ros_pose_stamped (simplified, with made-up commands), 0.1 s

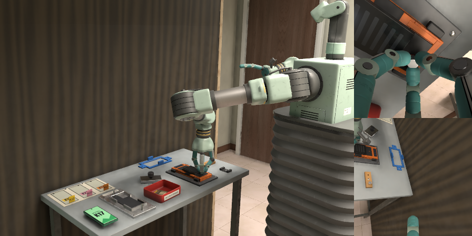R 469 -61 391, 41 85 -32, 91 -39 13, 142, tips 0 -82 147, 71 41 147, -71 41 147. L 413 275 47, 0 -1 -100, -29 -96 1, 8, tips 0 12 146, 10 -6 146, -11 -7 146. Camera -660 1285 648, 75 -61 -25, -63 -78 1
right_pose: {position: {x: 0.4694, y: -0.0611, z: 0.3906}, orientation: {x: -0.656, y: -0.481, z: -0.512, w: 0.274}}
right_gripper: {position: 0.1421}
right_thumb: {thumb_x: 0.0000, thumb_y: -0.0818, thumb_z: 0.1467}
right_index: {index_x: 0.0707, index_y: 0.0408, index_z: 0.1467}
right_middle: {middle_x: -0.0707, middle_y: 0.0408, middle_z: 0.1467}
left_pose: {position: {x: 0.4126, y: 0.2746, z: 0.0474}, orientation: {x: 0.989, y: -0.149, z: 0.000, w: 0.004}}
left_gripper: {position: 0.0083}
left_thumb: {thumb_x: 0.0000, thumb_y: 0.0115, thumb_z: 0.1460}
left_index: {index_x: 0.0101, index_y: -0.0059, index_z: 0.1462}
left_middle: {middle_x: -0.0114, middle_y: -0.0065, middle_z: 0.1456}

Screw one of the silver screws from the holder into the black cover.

right_pose: {position: {x: 0.4693, y: -0.0612, z: 0.3906}, orientation: {x: -0.656, y: -0.482, z: -0.513, w: 0.274}}
left_pose: {position: {x: 0.4127, y: 0.2739, z: 0.0411}, orientation: {x: 0.989, y: -0.149, z: 0.000, w: 0.003}}
left_gripper: {position: 0.0000}
left_thumb: {thumb_x: 0.0000, thumb_y: 0.0014, thumb_z: 0.1407}
left_index: {index_x: -0.0020, index_y: 0.0028, index_z: 0.1383}
left_middle: {middle_x: 0.0009, middle_y: 0.0002, middle_z: 0.1384}
